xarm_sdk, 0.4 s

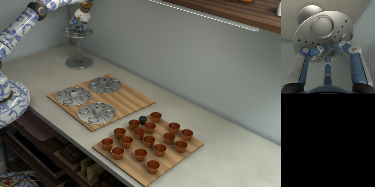R 679 177 226, 2 46 -89, 4 89 46, 24, tips 0 -11 143, 22 11 145, -21 11 145. Base. Camera -453 -1412 917, 63 59 -50, 70 -71 4
arm.set_servo_cartesian([678.7, 177.0, 226.4, 152.5, -0.1, 177.2])
arm.set_gripper_position(141)
arm.move_thumb(0.0, -11.3, 143.4)
arm.move_index(21.7, 10.9, 145.4)
arm.move_middle(-21.2, 10.7, 145.4)
base.move(0.0, 0.0, 0.0)

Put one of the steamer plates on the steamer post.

arm.set_servo_cartesian([679.4, 178.1, 170.5, 153.2, -0.1, 177.3])
arm.set_gripper_position(52)
arm.move_thumb(0.0, 4.7, 134.4)
arm.move_index(-16.2, -2.3, 120.4)
arm.move_middle(16.7, -2.3, 120.4)
base.move(0.1, 0.2, 0.0)
